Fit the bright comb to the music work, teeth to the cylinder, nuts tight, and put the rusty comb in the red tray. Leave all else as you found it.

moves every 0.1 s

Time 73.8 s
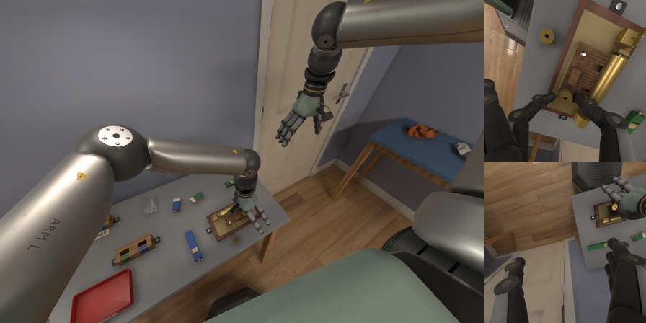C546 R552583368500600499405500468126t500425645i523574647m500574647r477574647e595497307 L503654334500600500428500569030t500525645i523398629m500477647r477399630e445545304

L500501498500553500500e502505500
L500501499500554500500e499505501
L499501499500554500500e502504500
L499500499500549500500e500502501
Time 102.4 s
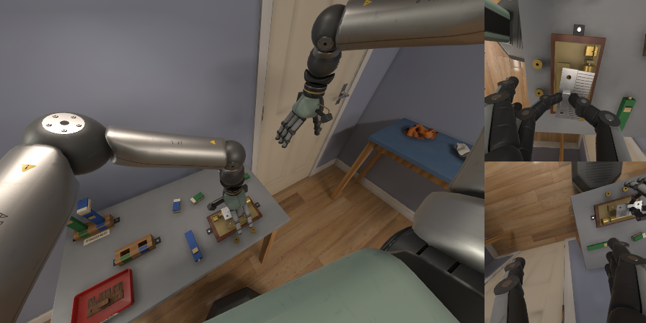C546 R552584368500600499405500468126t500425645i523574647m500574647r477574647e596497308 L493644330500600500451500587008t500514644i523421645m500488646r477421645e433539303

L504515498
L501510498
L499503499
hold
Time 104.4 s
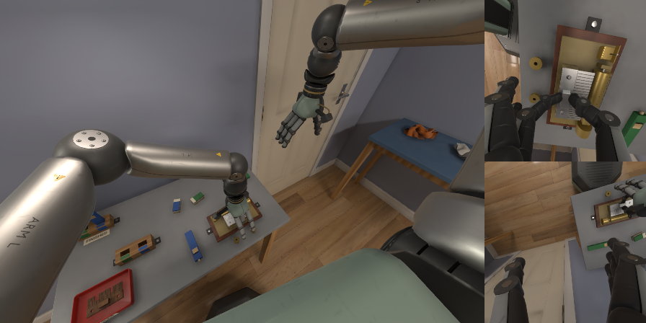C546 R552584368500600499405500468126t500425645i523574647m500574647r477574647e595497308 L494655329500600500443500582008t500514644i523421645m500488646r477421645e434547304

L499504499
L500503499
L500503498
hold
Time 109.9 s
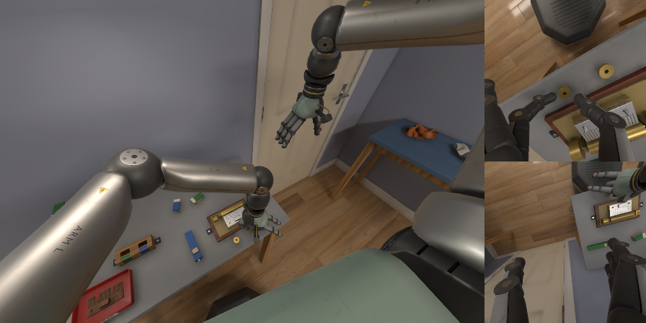C546 R552585368500600499405500468126t500425645i523574647m500574647r477574647e595497308 L511661320500600500400500509027t500523645i523398629m500478647r477397629e447558304

L500511498
L500509499
L499508499
L499505499
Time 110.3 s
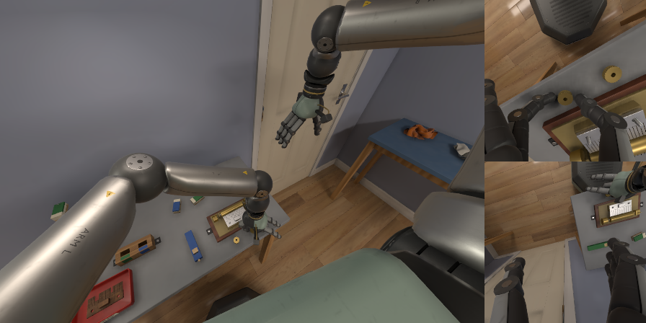C546 R552585368500600499405500468126t500425645i523574647m500574647r477574647e595497308 L511666320500600500400500509029t500524645i523398629m500477647r477397629e448561303

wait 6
Lt500495500m500503500
Lt500494500m500505500
hold
Lt500494500m500505500
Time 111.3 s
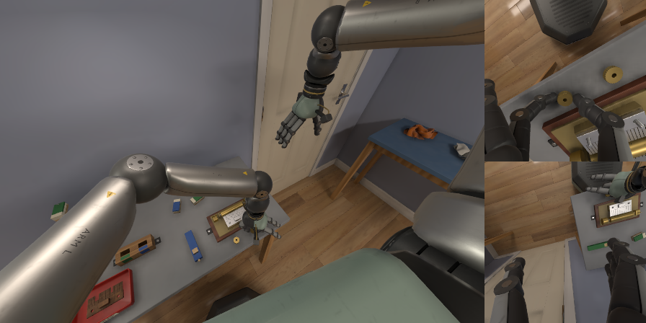C546 R552585368500600499405500468126t500425645i523574647m500574647r477574647e595497308 L511666320500600500400500509022t500520645i523398629m500480647r477397629e448561303

Lt500499500m500501500
Lt500494498i500502501m500509497r500501501
Lt500489495i500506505m500518493r500504504
Lt500484493i500506505m500523490r500508506
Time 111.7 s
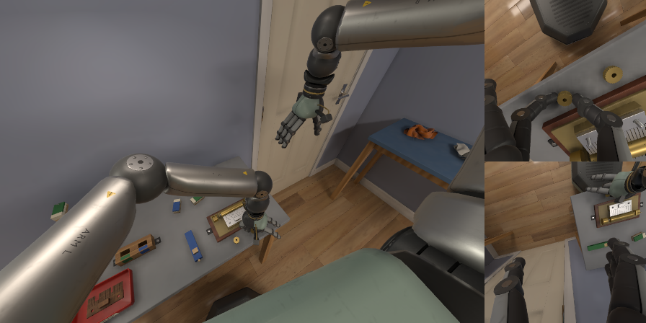C546 R552585368500600499405500468126t500425645i523574647m500574647r477574647e595497308 L511666320500600500400500509019t500519645i523400631m500482646r477398630e448561303

Li500506505r500508506
Li500506505m500523490r500506505
Li500507505r500507504
Li500507504r500507504
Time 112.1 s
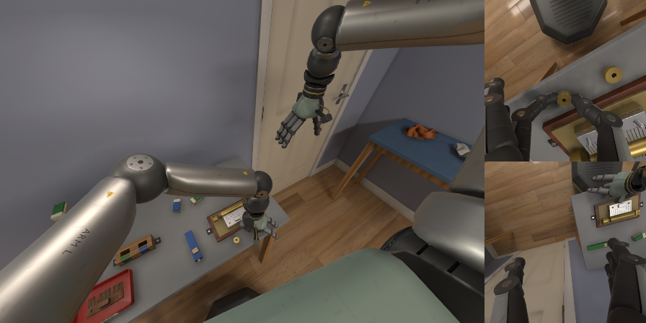C546 R552585368500600499405500468126t500425645i523574647m500574647r477574647e595497308 L511666320500600500400500509017t500517644i523407637m500482646r477407637e448561303

L499494498500501500500i500507504r500507504
L499485498500503500500i500507504r500507504
L498473501500506500500i500507504r500507504
L497460505500510500500i500507504r500507504
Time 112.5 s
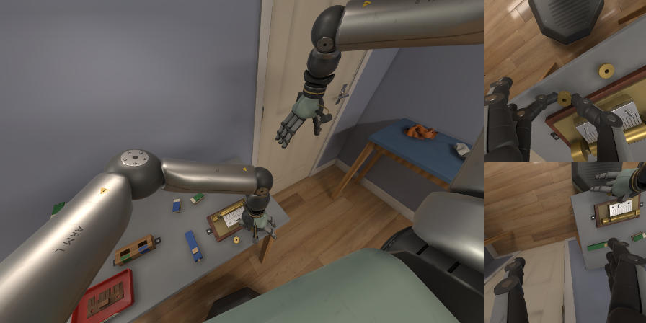C546 R552585368500600499405500468126t500425645i523574647m500574647r477574647e595497308 L511662320500600500401500513017t500517644i523414641m500482646r477415641e447557304

L491463513500511500500i500507503r500506503e493470502
L482479525500511499500
L480493529500509500500
L484499522500507500500
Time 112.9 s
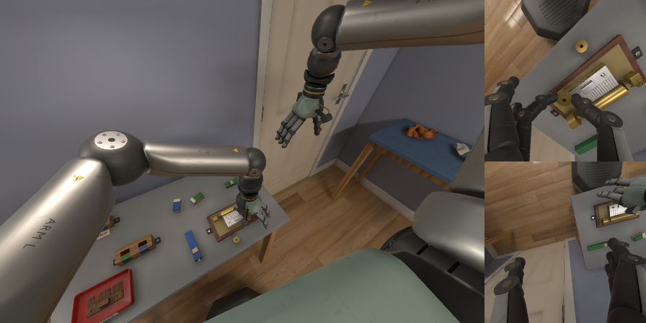C546 R552584368500600499405500468126t500425645i523574647m500574647r477574647e595497308 L505650330500600500405500530017t500517644i523422645m500482646r477421645e443548304

L491502513500504500500
L495505505
L498505501
hold
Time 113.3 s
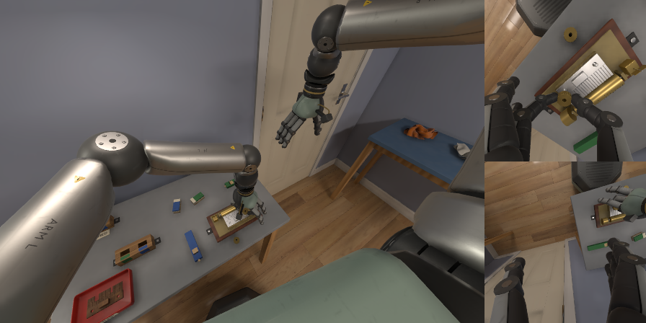C546 R552584368500600499405500468126t500425645i523574647m500574647r477574647e595497308 L503651333500600500406500533017t500517644i523422645m500482646r477421645e443549304

hold
hold
L498503498
L498506498
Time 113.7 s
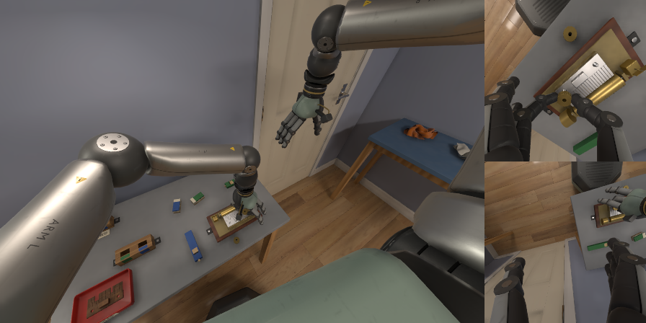C546 R552584368500600499405500468126t500425645i523574647m500574647r477574647e595497308 L502653334500600500406500533017t500517644i523422645m500482646r477421645e443549304

L499506498
L499504499
L499502499
hold
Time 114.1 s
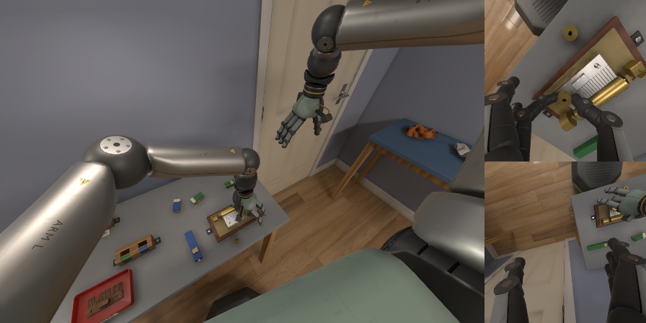C546 R552584368500600499405500468126t500425645i523574647m500574647r477574647e595497308 L502655334500600500406500533017t500517644i523422645m500482646r477421645e443551304

hold
hold
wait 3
L498499499
hold
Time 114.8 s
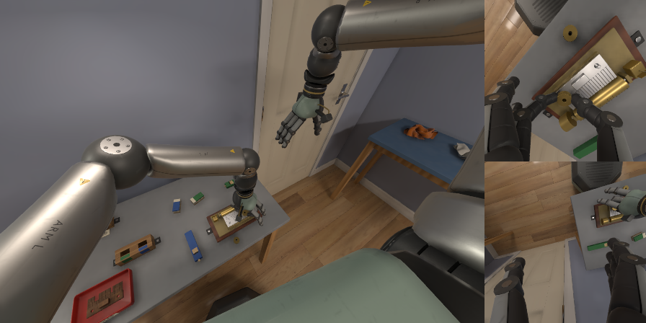C546 R552584368500600499405500468126t500425645i523574647m500574647r477574647e595497308 L502655334500600500406500533017t500517644i523422645m500482646r477421645e443551304

hold
L499500499
L499501499500501500500
L499503499500503500500
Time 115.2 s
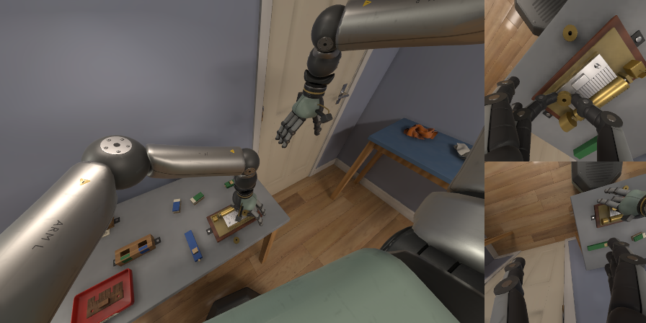C546 R552584368500600499405500468126t500425645i523574647m500574647r477574647e595497308 L502655334500600500406500534017t500517644i523422645m500482646r477421645e443551304

L499503499500506500500
L499502499501511500500
L499501499501523500500
L499501499500534500500
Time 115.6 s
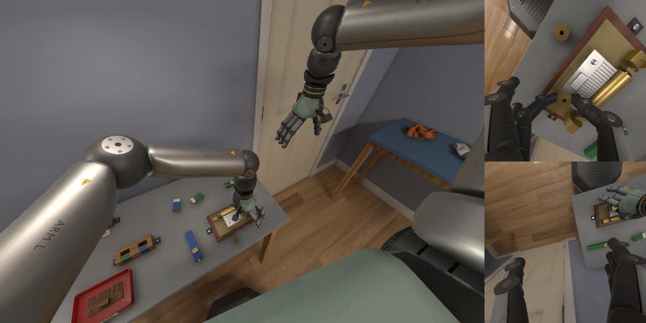C546 R552584368500600499405500468126t500425645i523574647m500574647r477574647e595497308 L502656334500600500414500552017t500517644i523422645m500482646r477421645e443550304

L499501500500538500500
L499500499500540500500
L499500499500540500500
L500501499500539500500
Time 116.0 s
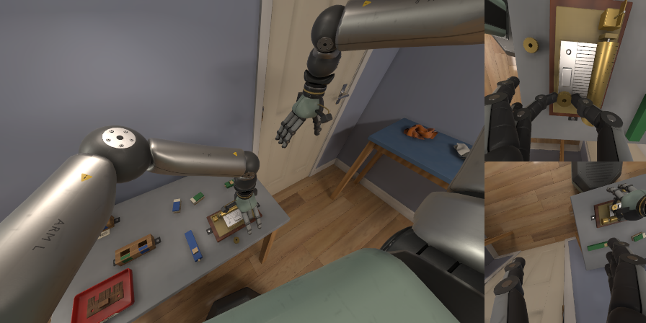C546 R552584368500600499405500468126t500425645i523574647m500574647r477574647e595497308 L502656334500600500457500590017t500517644i523422645m500482646r477421645e446545304

L500500499501539500500
L500500498501540500500
L500500498500540500500
L500500498500538500500
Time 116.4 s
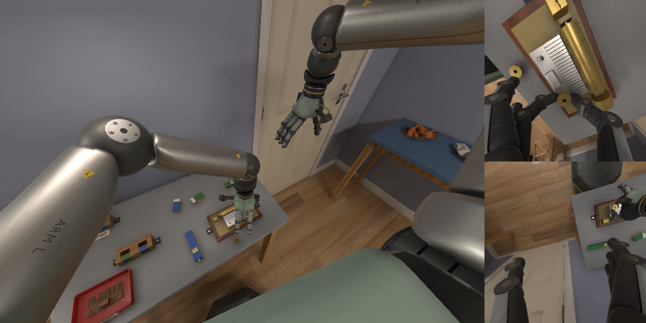C546 R552584368500600499405500468126t500425645i523574647m500574647r477574647e595497308 L502656334500600500507500600017t500517644i523422645m500482646r477421645e449540303

L500500498500523499500
hold
L499500498500501500500
hold
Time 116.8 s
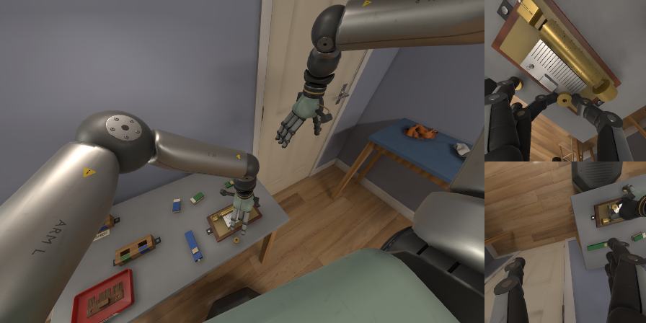C546 R552584368500600499405500468126t500425645i523574647m500574647r477574647e595497308 L502656334500600500535500594017t500518644i523422645m500482646r477421645e450538303

Lt500490497m500518493
L500500497500499500500t500496499m500506498
L499500496500494500500t500501500m500499500e496507501
L500499496500477500500e484525504
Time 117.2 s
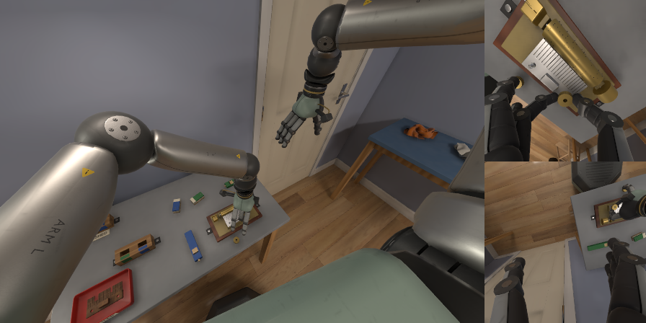C546 R552584368500600499405499468126t500425645i523574647m500574647r477574647e595497308 L502655334500600500527500596020t500520645i523422645m500482646r477421645e450538303

L500499497500460500500t500500499m500499500e479538505
L499498498500452500500t500500499m500499500
L499498498500450500500t500501499i500498499m500498500r500498499
L500497498500451500500e497512501
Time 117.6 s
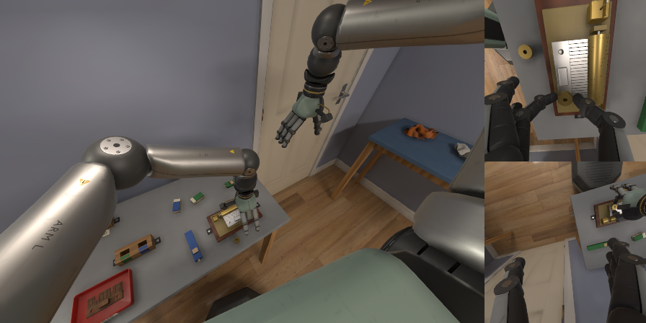C546 R552584368500600499405500468126t500425645i523574647m500574647r477574647e595497307 L503655333501600500457500590023t500521645i523422644m500480646r477421645e443551304

L500497498500451501500m500499500
L500497499500452501500i500498499r500498499
L500498499500450500500i500488494r500488494e498509499
L499497499500451500500i500485492r500485492e500502500
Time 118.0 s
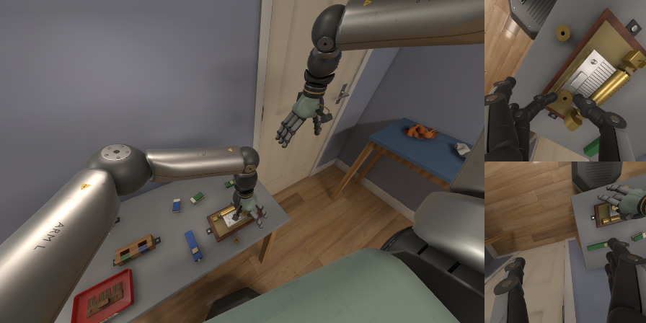C546 R552584368500600499405499468126t500425645i523574647m500574647r477574647e595497308 L502654334500600500407500537025t500522644i523415641m500479646r477413641e441555304

L499497499500451500500t500501500i500487492r500487491e503496501
L500497499500451500500i500489492r500493495e503499501
L500497499500451500500i500491493r500495496e502502501
L500499499500451500500r500496496e503500501
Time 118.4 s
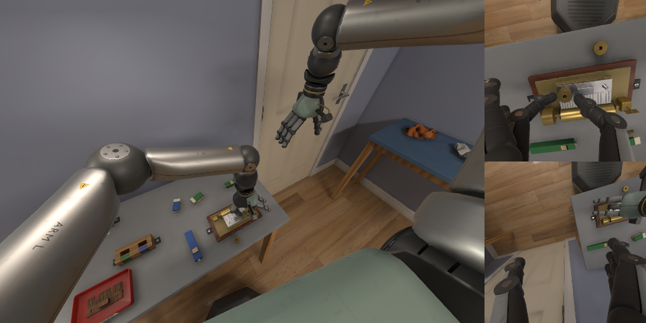C546 R552584368500600499405499468126t500425645i523574647m500574647r477574647e595497308 L503653334500600500406500465025t500523644i523401632m500479646r477404635e441555304

L499499499500451500500i500495497r500496497e503497501
L499500499500451500500r500496497e501501500
L499500499500451500500i500499499r500496497e502503501
L499500499500450500500r500496496e502504501
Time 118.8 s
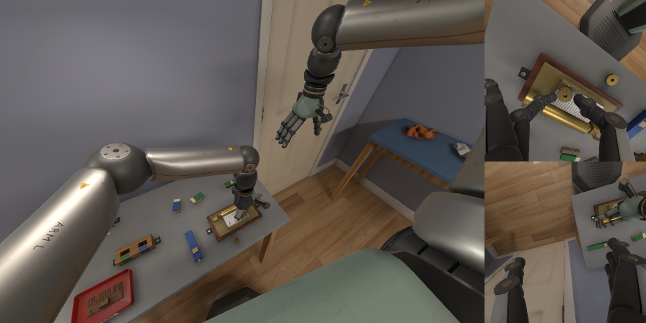C546 R552584368500600499405500468126t500425645i523574647m500574647r477574647e595497308 L502654334500600500447500415025t500522644i523399630m500479646r477402633e441555304

L499500499501454500500t500501501i500498498r500496496
L499500498501472500500i500497498
L499499498500490500500
hold
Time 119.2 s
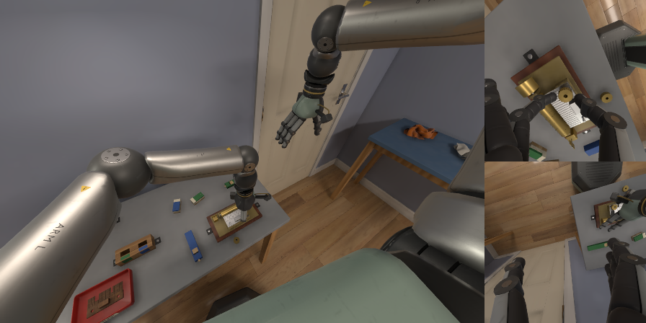C546 R552584368500600499405500468126t500425645i523574647m500574647r477574647e595497308 L502654334500600500489500401026t500523645i523398630m500479646r477402633e440557304

L499499499
Lt500498500m500501500
Lt500495500m500504500
L500499498500501501500t500495500
Lt500495500m500504500
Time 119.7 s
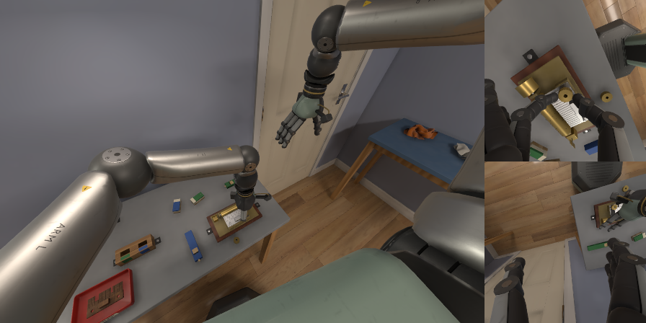C546 R552584368500600499405500468126t500425645i523574647m500574647r477574647e595497308 L502654334500600500488500401021t500520645i523398629m500481646r477402633e441557304

L500499498500501500500t500499500m500501500
Lt500495498i500502502m500508497r500497497
L500499499500502500500t500491496i500506505m500515494r500501500
L500500499500508500500t500489495m500518492r500503503
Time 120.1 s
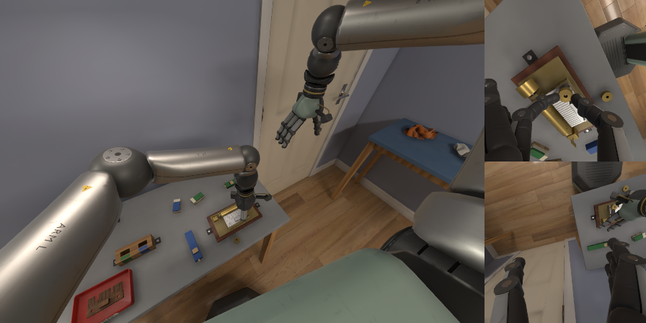C546 R552584368500600499405500468126t500425645i523574647m500574647r477574647e595497308 L503654334500600500484500401014t500517644i523401632m500486645r477404635e441557304

L500500498500515500500t500494498i500506505m500509497r500503503
L499501497500531500500t500498500i500506505m500504500
L500501497500547499500t500500501i500506504m500505499r500500499e505486502
L500502497500554499500t500499500i500503502m500506498r500499499
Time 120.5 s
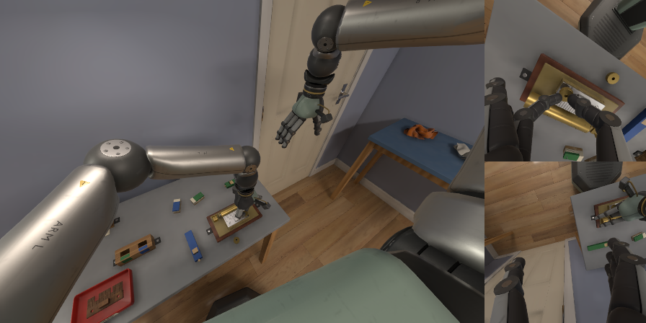C546 R552584368500600499405500468126t500425645i523574647m500574647r477574647e595497308 L503654334500600500444500417007t500513642i523406637m500488645r477408638e442553304

L499502497500555500500t500498500m500507498
L499503497500555500500t500497499i500503502m500508497r500498499e511483499
L499503497499555500500i500505503m500510496e510490499
L499503496499556500500t500496499m500511496r500499499
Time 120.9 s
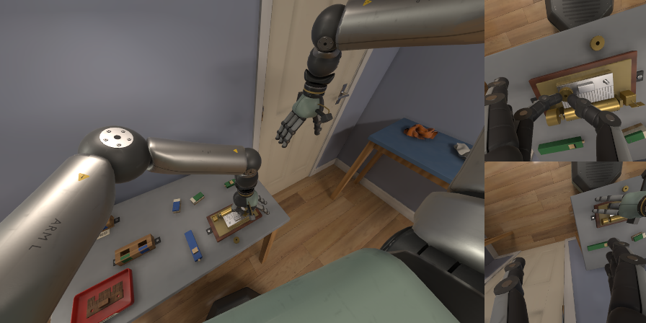C546 R552584368500600499405500468126t500425645i523574647m500574647r477574647e595497308 L503653334500600500400500494007t500513642i523411640m500488645r477408638e445546304

L498503496500556500500t500495498i500505503m500512495r500501501e502499500
L498503497500556500500t500494498i500505503m500513495r500503502e501506500
L498503497499555500500i500506503r500504503e502506500
L497503497500556500500e501503500
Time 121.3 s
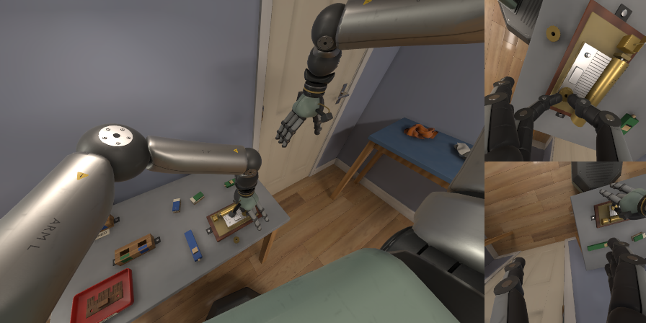C546 R552584368500600499405500468126t500425645i523574647m500574647r477574647e595497308 L503653334500600500428500570007t500513643i523417643m500488645r477410640e445545304

L497503497500556500500i500504502e501505500
L497503498500555500500i500504502m500513494r500501500
L497503498499555500500e503501500
L497503498500555500500e501505500
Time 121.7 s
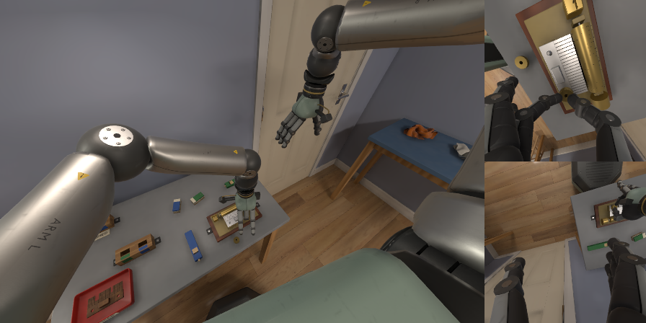C546 R552584368500600499405500468126t500425645i523574647m500574647r477574647e595497308 L503654334500600500503500600007t500513643i523421645m500488645r477415643e445545304

L497503499500555500500e501506500
L497503499500556500500e501504500
L498503499500555500500e502504500
L498503499500555500500e502504500
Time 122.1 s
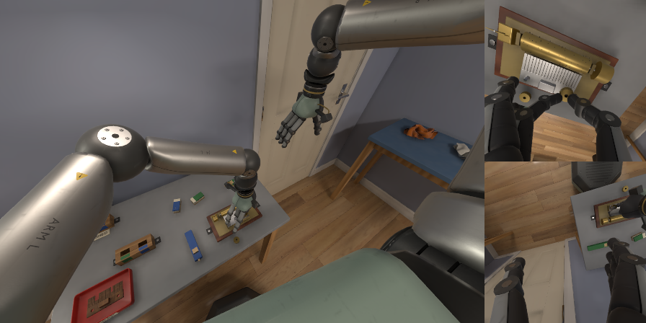C546 R552584368500600499405500468126t500425645i523574647m500574647r477574647e595497308 L502654334500600500569500573007t500513643i523421645m500488645r477417643e445545304

L498503500500555500500e503501500
L498503500500555500500e503501500
L499503499500555500500e502506500
L499503499500555500500e502506500
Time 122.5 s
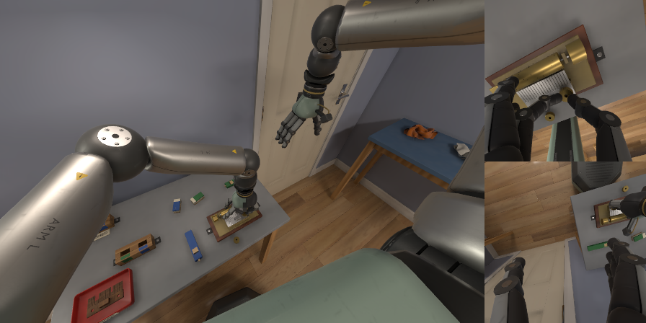C546 R552584368500600499405500468126t500425645i523574647m500574647r477574647e595497308 L502653334500600500599500489007t500513643i523422645m500488645r477417643e445545304

L499503499500555500500e503503500
L500503499500556500500e505501500
L500503499500556500500
L500503498500556500500
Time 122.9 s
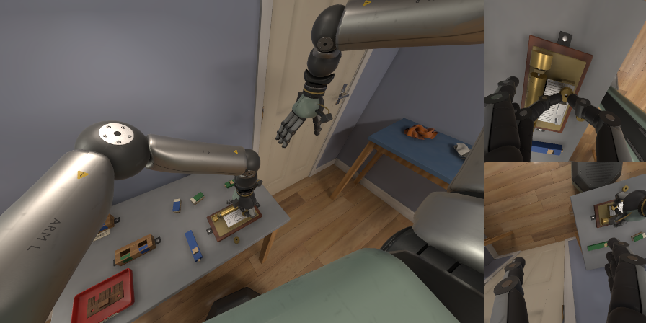C546 R552584368500600499405500468126t500425645i523574647m500574647r477574647e595497308 L502654334500600500566500425007t500513643i523422645m500488644r477417643e446543304

L500503498500551500500
L500503498500531500500
L500503498500512500500
hold
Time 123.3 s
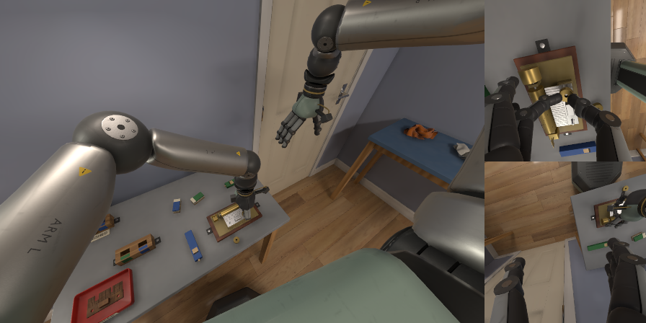C546 R552584368500600499405500468126t500425645i523574647m500574647r477574647e595497308 L502654334500600500523500403007t500513643i523422645m500488644r477417643e449538303

hold
L500503497500498500500r500495497
L500503497500494500500t500497499i500494497m500508497
L499503497500476500500t500504501i500486492m500499500r500490493
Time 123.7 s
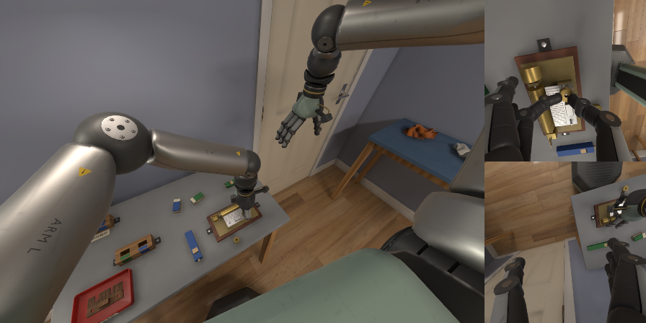C546 R552584368500600499405500468126t500425645i523574647m500574647r477574647e595497308 L502654334500600500531500405007t500513643i523419644m500488645r477414642e449539303

L499503497500458500500t500509502i500482489m500493502r500486490
L499503497500449500500t500510502i500483489m500492502
L499503497500447500500t500511503i500487490m500491503r500490492e490524502
L500502498500447500500t500512504m500495501r500496497
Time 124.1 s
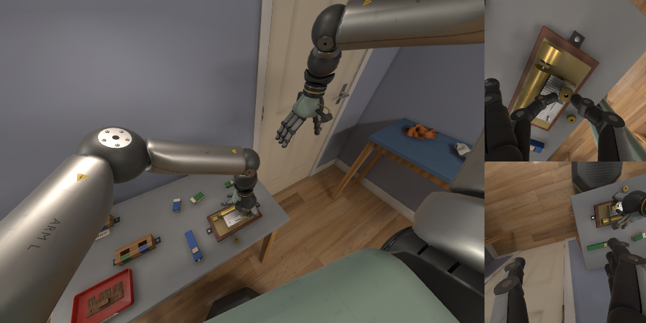C546 R552584368500600499405500468126t500425645i523574647m500574647r477574647e595497308 L502654334500600500583500444019t500518643i523401633m500481646r477403634e444546304

L500500499500448501500t500509503m500499500r500496497
L500498498501447501500
L499497498501448500500t500499500
L499498498500448500500t500497499r500496496e498511500
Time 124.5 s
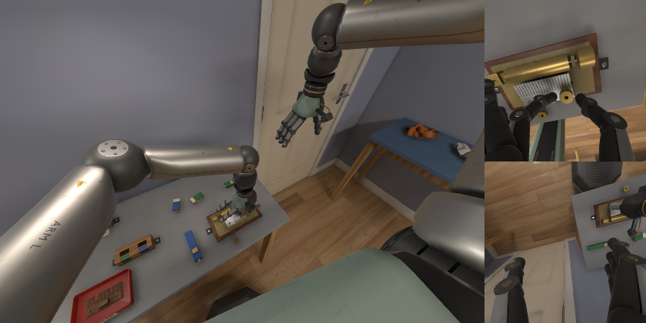C546 R552584368500600499405499468126t500425645i523574647m500574647r477574647e595497307 L502653334500600501595500530028t500525646i523397629m500480646r477401632e441553304

L500500495499448500500t500496499e503506501
L503500492499449500500e504501500
L507501490500448499500m500499501r500497498e503505500
L504500494501448500500e502504500
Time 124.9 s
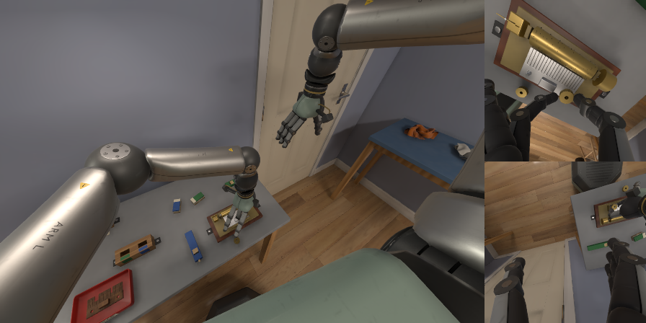C546 R552584367500600499405500468126t500425645i523574647m500574647r477574647e596497307 L503654333500600500555500584024t500522645i523397629m500481646r477401632e442555303

L500501498500448500500r500496496e503504501
L498501500499447500500r500498498e501502499
L498501500500448500500e502501500
L499500499500447500500e502501500
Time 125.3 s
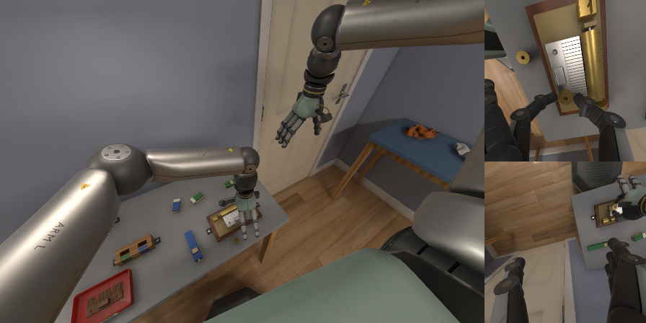C546 R552584368500600499405499468126t500425645i523574647m500574647r477574647e595497308 L502655333500600500479500598024t500522645i523397629m500480647r477398629e441555304

L501499498500448500500e503501500
L500499499500448500500e503502501
L500499499500449500500e503500501
L500498499500449500500e502497500
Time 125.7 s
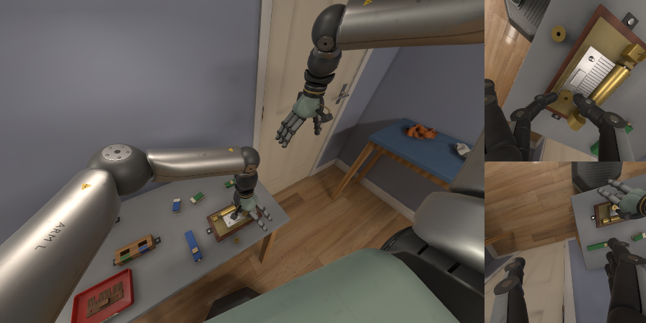C546 R552584368500600499405500468126t500425645i523574647m500574647r477574647e595497308 L503655333500600500415500553024t500522645i523397629m500480647r477398629e441555304

L499497499501448500500e501500501
L499497499500447501500e503500500
L499498499500449500500e503499501
L499498499500448500500e502500501
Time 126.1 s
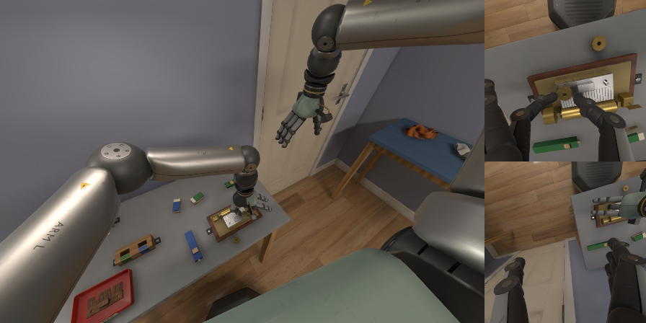C546 R552584368500600499405500468126t500425645i523574647m500574647r477574647e595497307 L502654335500600501405500469024t500522645i523397629m500480647r477398629e442554304

L501499496500447500500e503500500
L503500492500447499500e502504501
L507501489499449498500e503504501
L510502487499448498500e502508499
